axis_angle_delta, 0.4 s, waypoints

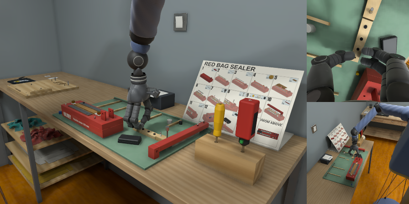R 701 -188 39, 5 2 -100, -91 -42 -5, 14, tips 0 -19 159, 15 18 160, -15 18 160. Camera 260 -917 406, 54 79 -30, 82 -57 0

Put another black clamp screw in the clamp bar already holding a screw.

position: 0.2 0.0 -1.7; rotation: 0.12 0.10 0.99 0.5; gripper: 1.4; thumb: 0.0 0.0 0.0; index: 0.0 0.0 0.0; middle: 0.0 0.0 0.0
